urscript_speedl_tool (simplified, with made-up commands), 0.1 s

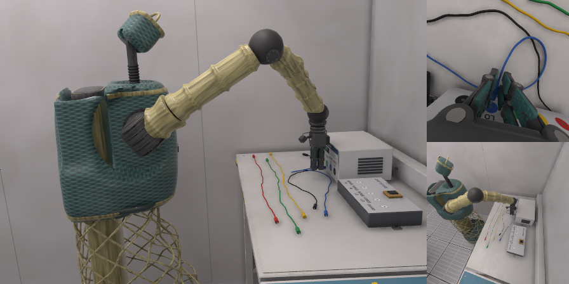R 420 532 1664, -1 100 0, 1 0 100, 12. Base. Camera 1441, -1 24 97, 100 5 0

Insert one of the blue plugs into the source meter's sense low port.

speedl(in_tool([-0.016, 0.010, 0.005, 0.00, 0.00, 0.00]), a=5)
rq_move(254)
set_base([0.000, 0.000, 0.00])
